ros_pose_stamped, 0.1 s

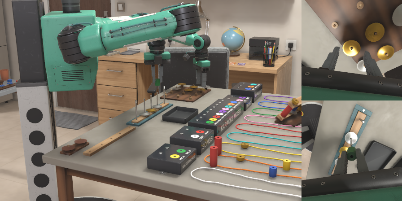R 393 43 143, 0 0 -100, 100 0 0, 20. L 647 282 59, 0 0 -100, -19 98 0, 56. Base. Camera 156 -1776 569, 11 96 -27, 99 -12 -2
right_pose: {position: {x: 0.3925, y: 0.0427, z: 0.1435}, orientation: {x: 0.707, y: 0.707, z: -0.001, w: 0.001}}
right_gripper: {position: 0.0196}
left_pose: {position: {x: 0.6473, y: 0.2815, z: 0.0592}, orientation: {x: 0.093, y: -0.996, z: 0.000, w: 0.001}}
left_gripper: {position: 0.0558}
base: {forward: 0.0000, left: 0.0000, turn_left: 0.000}

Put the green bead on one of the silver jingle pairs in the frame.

right_pose: {position: {x: 0.3917, y: 0.0423, z: 0.1349}, orientation: {x: 0.707, y: 0.707, z: -0.001, w: 0.000}}
right_gripper: {position: 0.0113}
left_pose: {position: {x: 0.6473, y: 0.2813, z: 0.0593}, orientation: {x: 0.093, y: -0.996, z: 0.000, w: 0.001}}
base: {forward: 0.0001, left: -0.0002, turn_left: 0.000}
